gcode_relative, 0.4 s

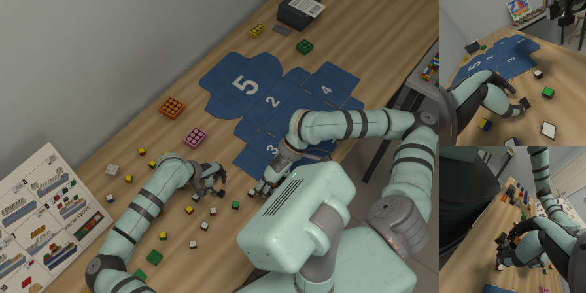R 357 -128 142, -1 0 -100, -12 99 0, 50, tips 14 8 105, 19 71 106, 5 71 105. L 475 -35 42, -31 -16 -94, -45 89 0, 18, tips 12 -18 104, 13 -61 105, 5 -36 62. Base. Camera -49 247 1185, 47 -26 -84, -49 -87 -1

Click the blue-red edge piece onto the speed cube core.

T1 G91 G1 X0.0 Y0.0 Z0.0 A0.0 B0.0 C0.0 S35.0
T2 G91 G1 X-6.5 Y-0.4 Z-24.2 A0.0 B0.0 C0.0 S11.4
T2 M100 (thumb) -0.2 -3.5 0.0
T2 M100 (index) 0.1 3.3 0.0
